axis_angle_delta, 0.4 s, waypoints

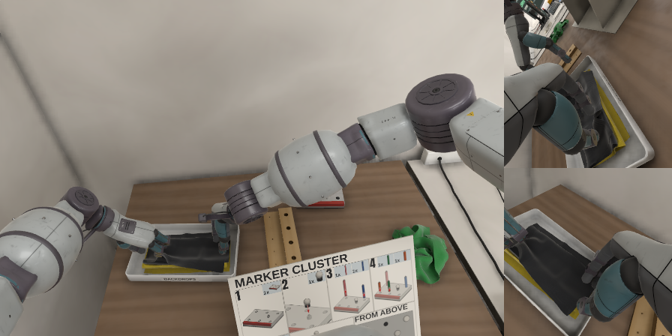R 667 230 98, -15 22 -96, 99 3 -15, 27, tips 21 34 153, 30 82 155, 6 82 155. L 704 433 94, 27 -7 -96, 30 95 1, 27, tips 21 -34 153, 30 -82 154, 6 -82 154. Base. Camera 28 240 931, 73 -14 -66, -24 -97 -6

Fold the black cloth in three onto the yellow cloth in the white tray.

right position: -0.5 0.1 3.6; rotation: -0.13 0.91 0.39 0.2; gripper: 2.9; thumb: 0.0 -0.1 0.0; index: 0.0 0.1 0.0; middle: 0.0 0.1 0.0
left position: -1.0 0.2 3.8; rotation: -0.51 0.84 -0.19 0.2; gripper: 2.9; thumb: 0.0 0.0 0.0; index: 0.0 0.0 0.0; middle: 0.0 -0.1 0.0
base: 0.0 0.0 0.0
